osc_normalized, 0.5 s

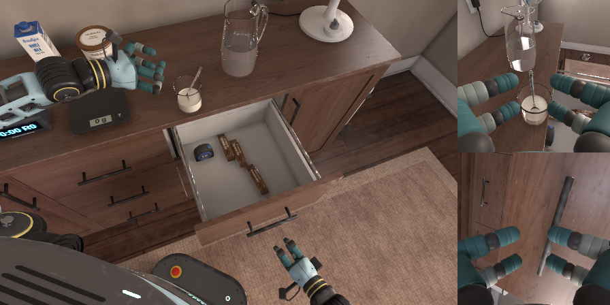R 338 -189 662, 53 76 -37, 6 40 91, 26, tips 19 -21 109, 19 21 109, -19 21 109, -19 -21 109. L 534 249 1012, 82 -48 -31, -50 -87 0, 30, tips 19 23 109, 19 -23 109, -19 -23 109, -19 23 109. Camera 156 -80 1459, 44 17 -88, 41 -91 3

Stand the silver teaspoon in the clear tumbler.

done
